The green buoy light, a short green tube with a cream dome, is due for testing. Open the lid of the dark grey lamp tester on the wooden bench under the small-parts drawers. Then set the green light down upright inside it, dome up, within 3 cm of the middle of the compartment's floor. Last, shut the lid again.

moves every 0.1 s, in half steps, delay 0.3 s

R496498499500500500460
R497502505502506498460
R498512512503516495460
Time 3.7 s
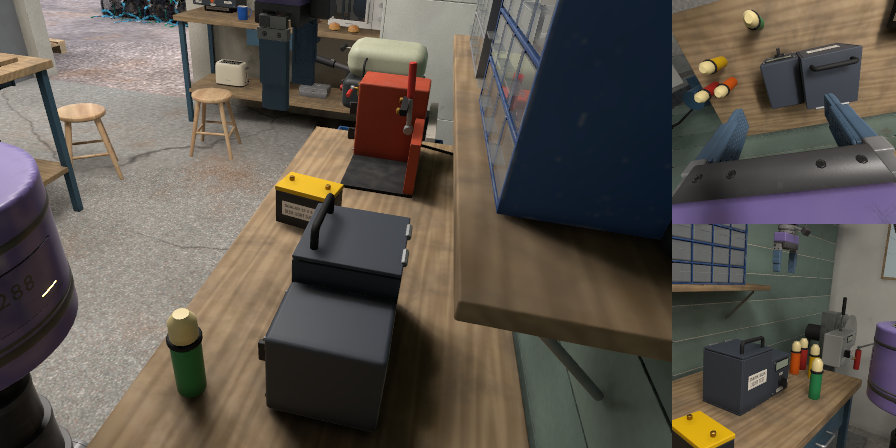C533 R490545387500600500523501597094e436457387

R499526522507528491500
R501540532508540485460
R500548540510548484460
R503548544511552482500
R503552544511552482500
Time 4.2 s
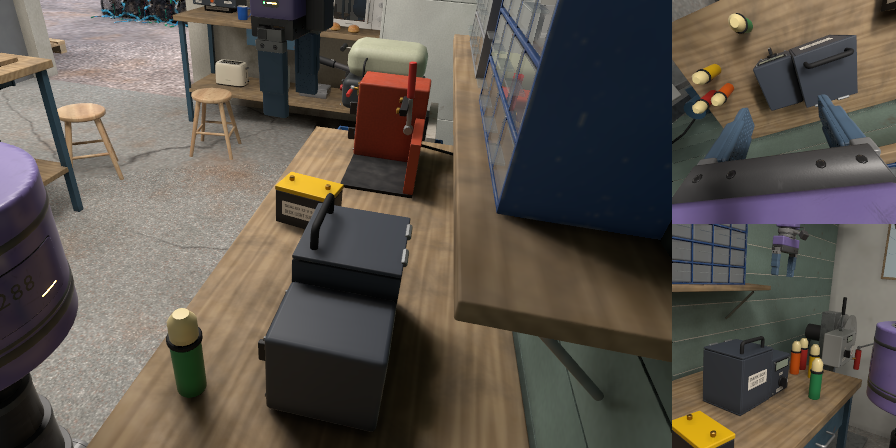C533 R490551392506600503542495591071e434458390

R503552544511554482500
R502552542511554482500
R500554542511554480500
R503552544511554480500
R500552542511552482500
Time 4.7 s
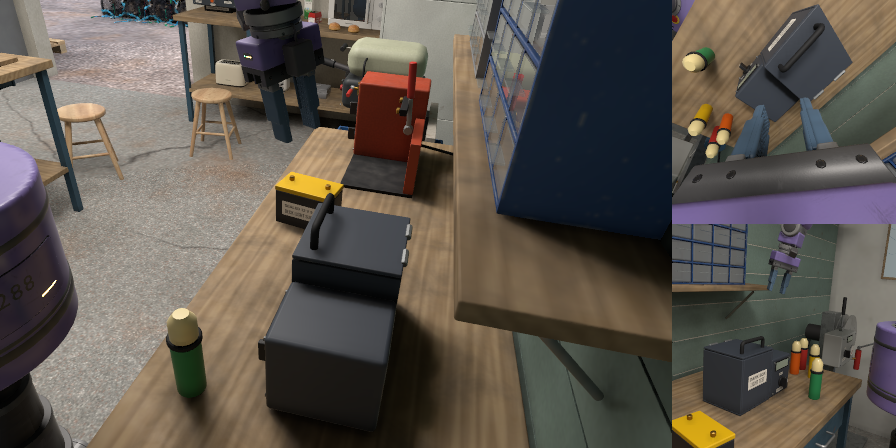C533 R491566403524597505577478560040e431465401

R502552542511552482500
R500552540511554482500
R498550539511552482500
R500546536509548482500
R501538530508540487500
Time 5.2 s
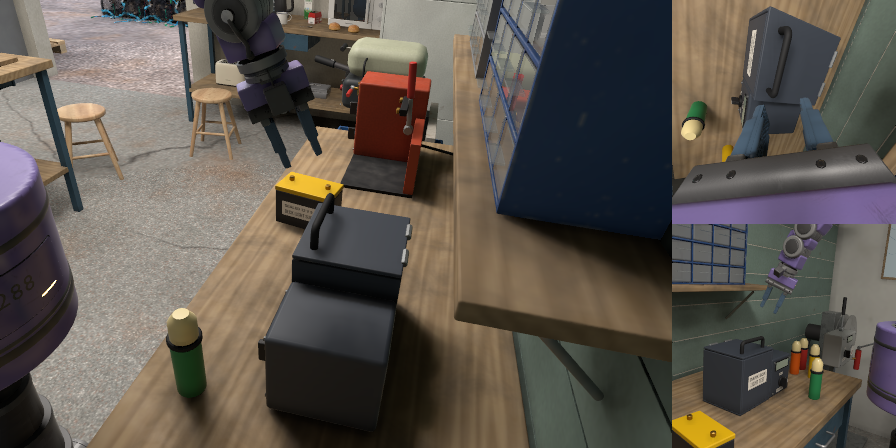C533 R493581415541591498591460514040e428477419

R497528523507528491500
R498512510503516493500
R496502503
hold
R498496498502500500500
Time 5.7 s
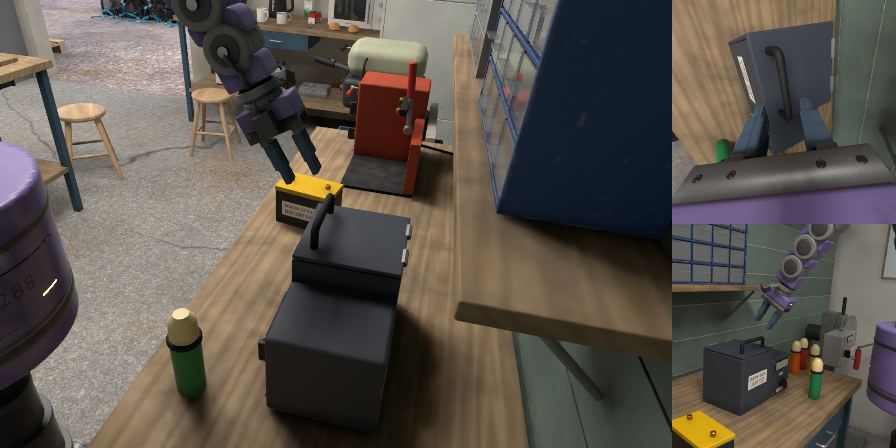C533 R493590422549587489585450482040e424489435

hold
hold
hold
R497496496
R495494495
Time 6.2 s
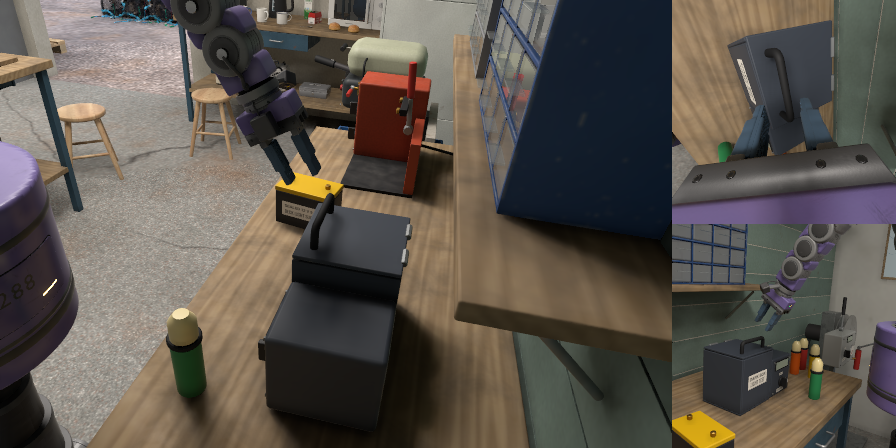C533 R493590422549587489585450482040e424489435

hold
R495494497
hold
hold
R507514495
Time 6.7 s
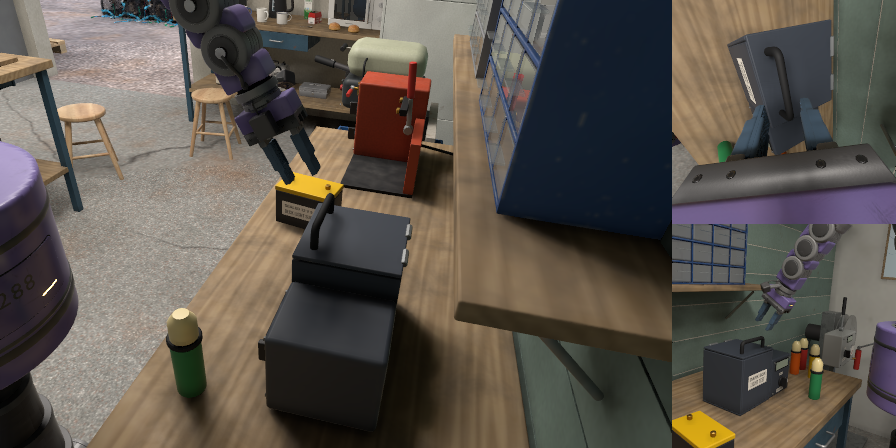C533 R493590422549587489585450482040e424488435

R519534493
R529548492
R531554491500500500500
R527552490
R523546490
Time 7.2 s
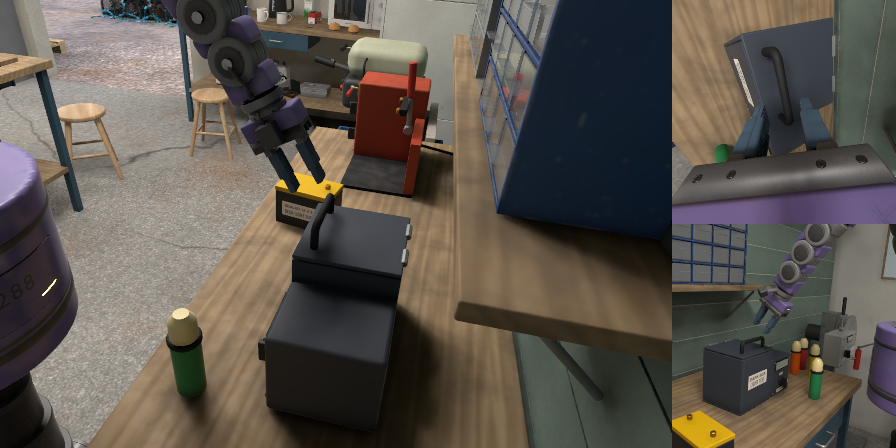C533 R497596421549587489585450482040e430493434

R519538491
R513528494
R506514497
hold
hold
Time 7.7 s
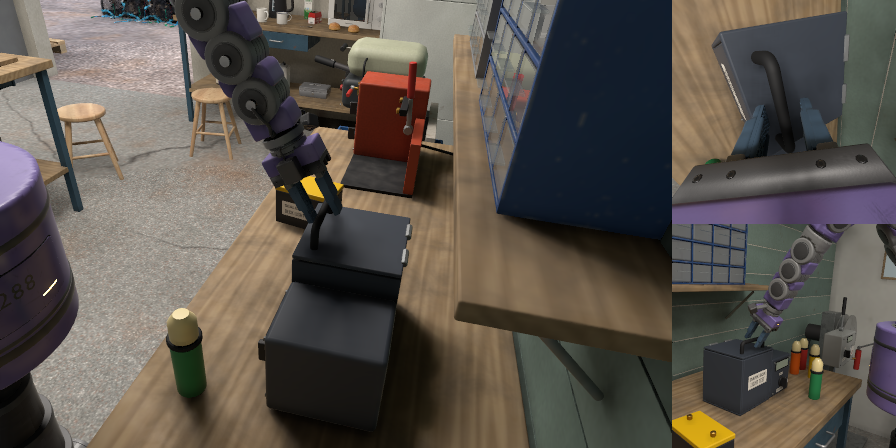C533 R504608419549587489585450482040e441502432

hold
R498498498500500500470
hold
hold
hold
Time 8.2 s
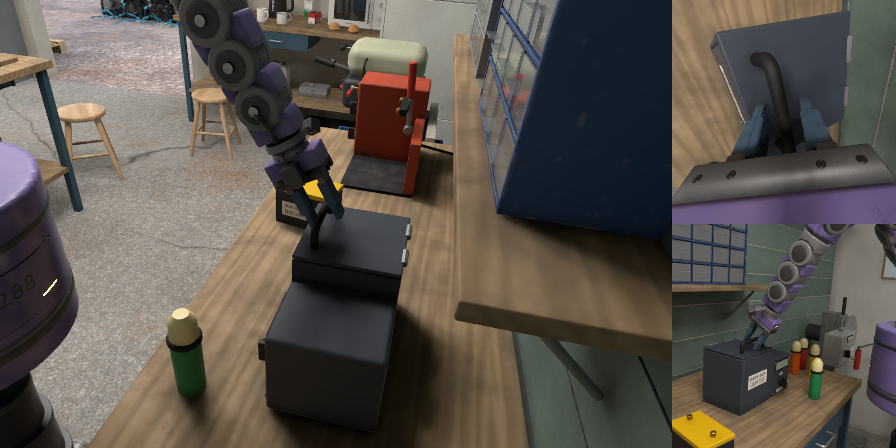C533 R504609419549587489585450482034e441503432

hold
hold
R497492496
R503476495502500500496
R511456494502500502504
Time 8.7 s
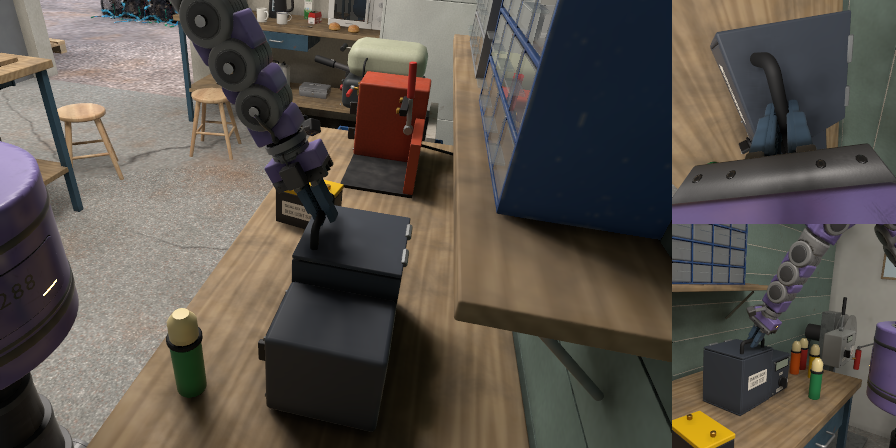C533 R504609419548587489585450482014e441503432

R525438492503500504500
R537428488501500504500
R548428485501500506500
R554434484501500506500
R562442482501500506500
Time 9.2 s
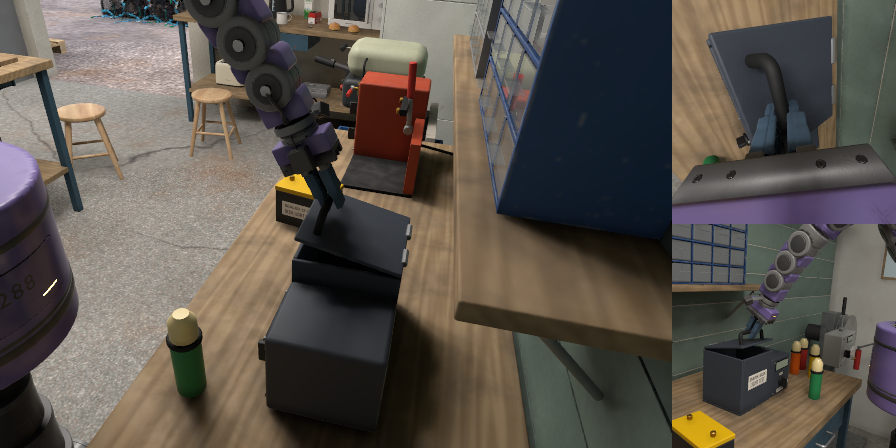C533 R509598418545589490587454480014e439498430

R568448482501500506500
R576456478501498506500e572488428
R580466478503498506500e581492423
R582476479503498506500e585510422
R582482477503498506500e584524427
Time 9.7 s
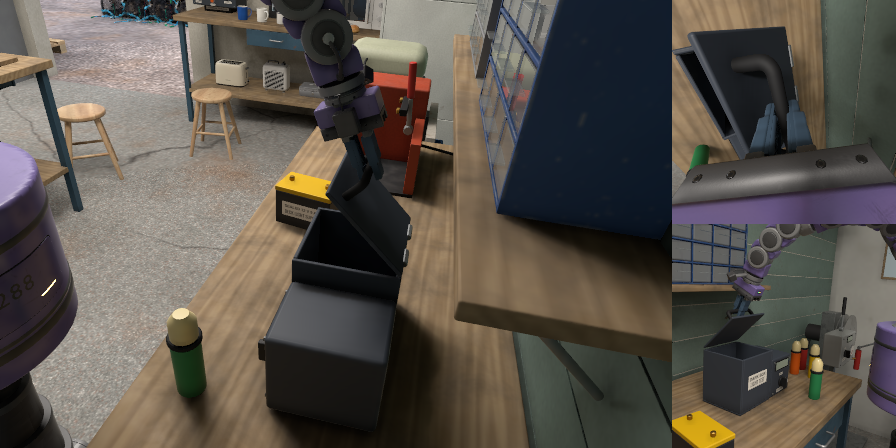C533 R524584415537592491590462479014e449494417

R568492480503498504500e568528445
R546496483e547530462
R523496488
R505496491500500498500
hold
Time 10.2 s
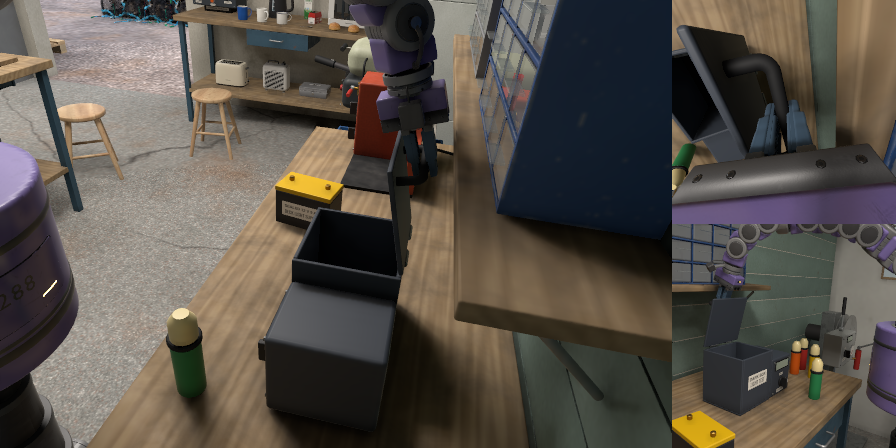C533 R543581411532595493592468479014e468499401

hold
R497494494500500500511
R495490495
R493488495
R492484499
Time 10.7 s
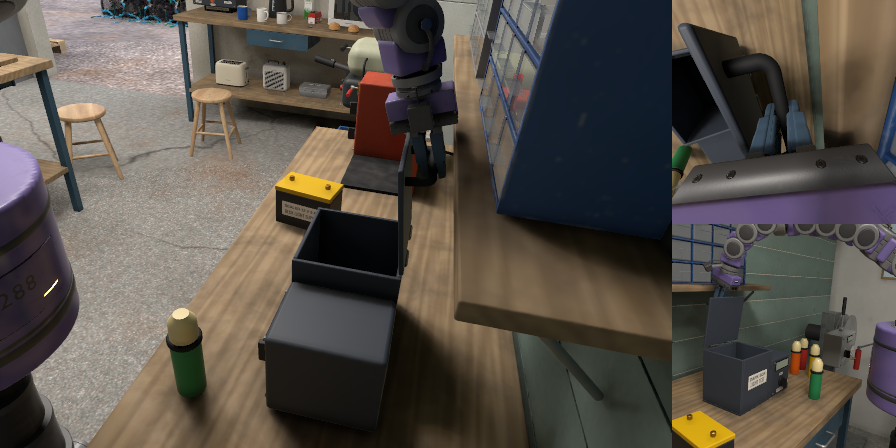C533 R544581411532595493592468479015e469500400

R486470502
R480450503
R472430504
R466422503
R455442497499500504500
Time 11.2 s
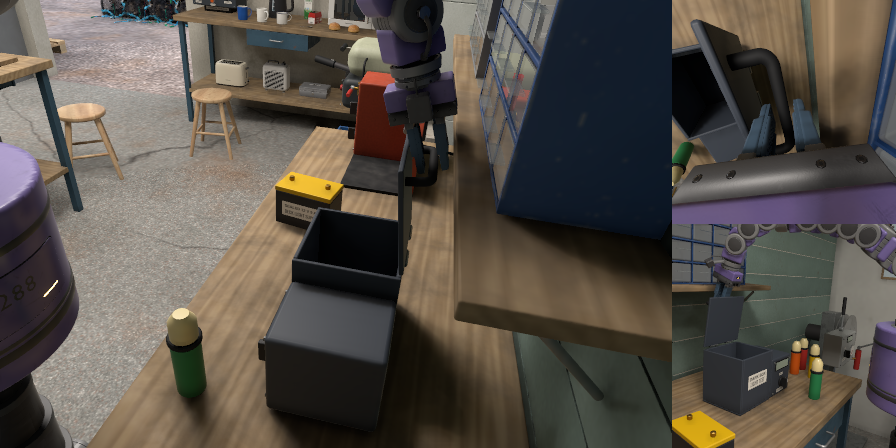C533 R542575411532595493592467479025e466495401

R442468489499502506500
R420502478498504512500
R400526467496506517500
R389544462496508517500
R385552461496508517500
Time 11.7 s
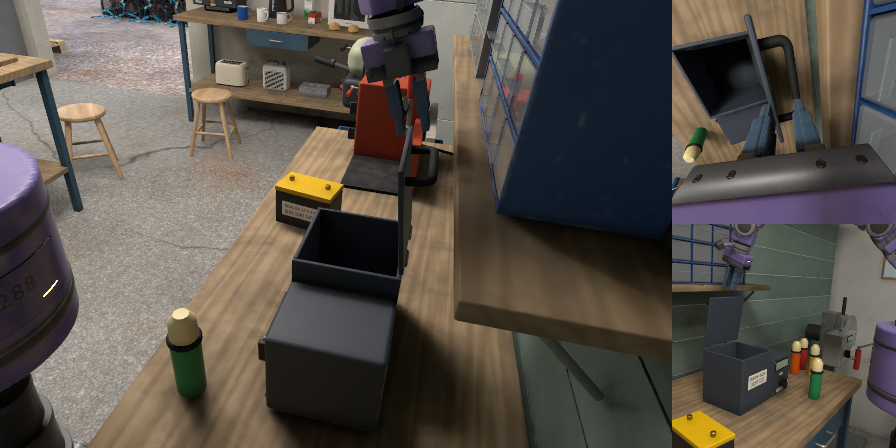C533 R528564409528596492593471478025e455482406

R386562459497508519500
R390568458497506519500
R394574457496506517500
R395574459496506515500
R394572457498506512500
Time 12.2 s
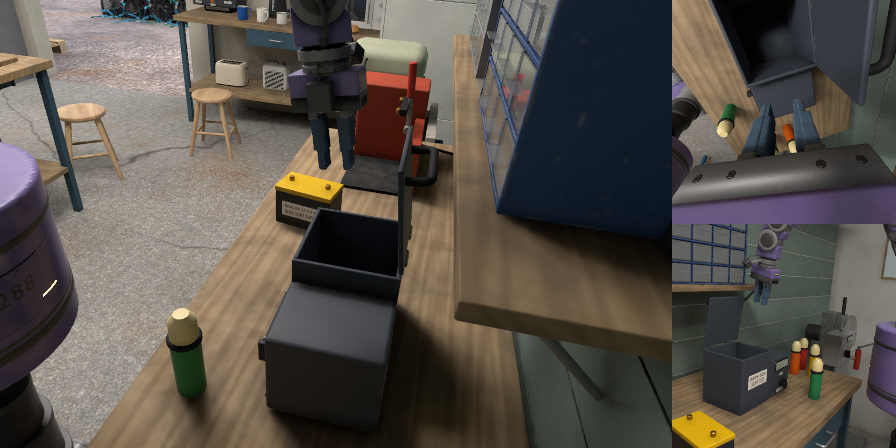C533 R500579399513598488595484473025e444480411

R394568457498504512500
R394564455498504510500
R394562453498504510500
R396556455498504510500
R405550460498504510500
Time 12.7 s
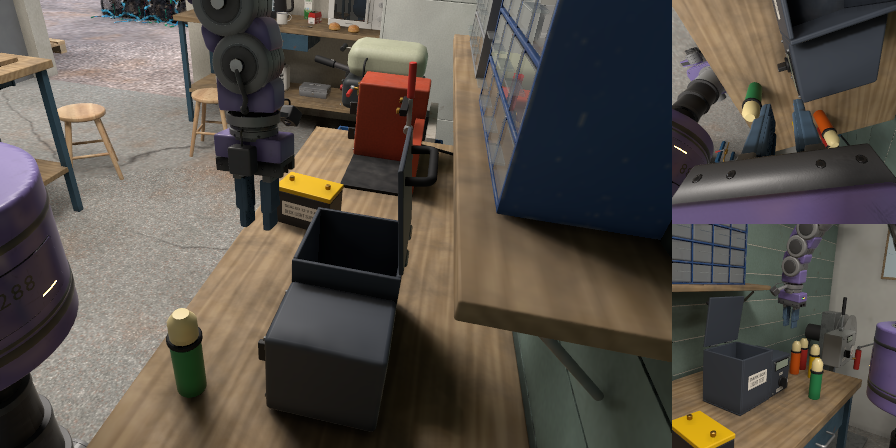C533 R473598388503599485595493469025e440485409

R429536470497504507500
R448524480499502504500
R474510490498500502500
hold
R496498499
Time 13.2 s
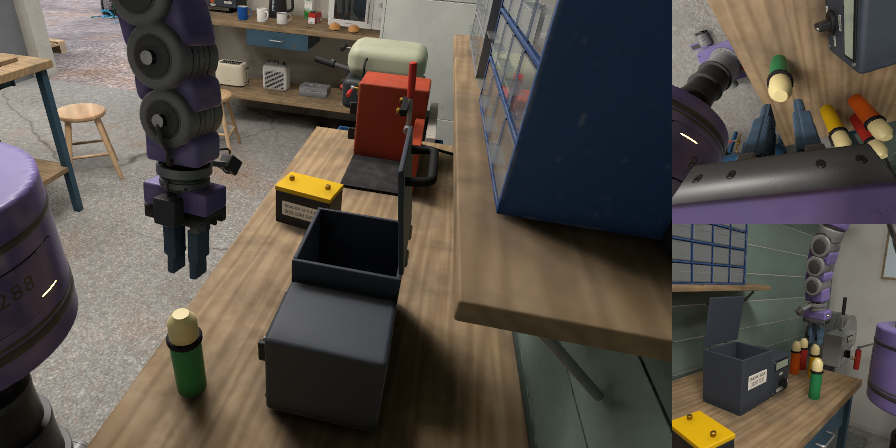C533 R452610379495599484594499466025e441490402

hold
hold
R498498498
R498500498
hold
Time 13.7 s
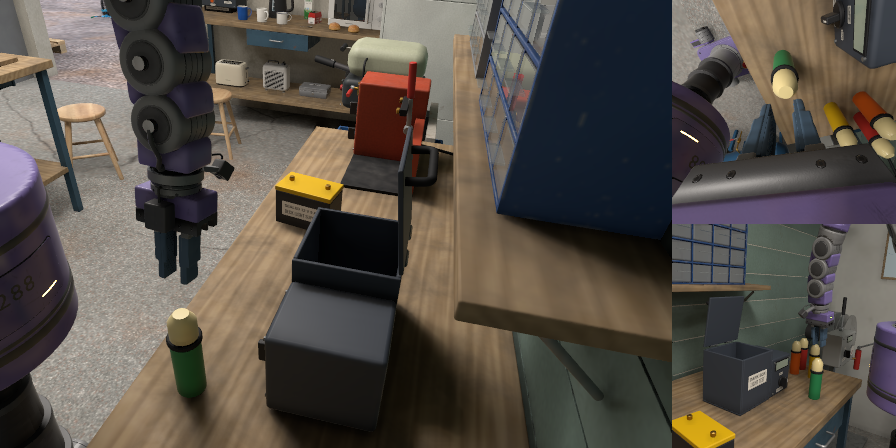C533 R451610378495598483594499466025e441491402

hold
R498498498
hold
hold
R497514494500500500540
